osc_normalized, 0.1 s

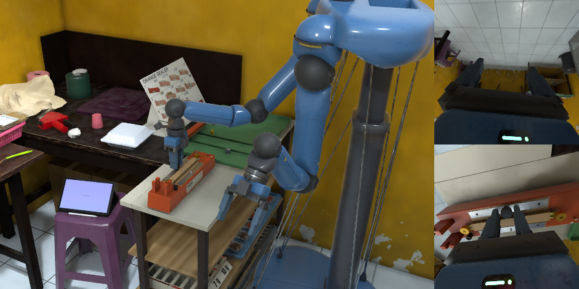R 554 96 92, 0 1 -100, -19 -98 -1, 31. L 227 544 198, 23 52 -82, -91 41 0, 94. Base. Camera 44 1523 932, 21 -87 -45, -97 -25 2

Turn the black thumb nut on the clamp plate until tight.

[0.000, 0.000, 0.000, 0.000, 0.001, 0.098, 1.00, 0.000, 0.000, 0.000, 0.000, 0.000, 0.000, -1.00, 0.000, 0.000, 0.000]
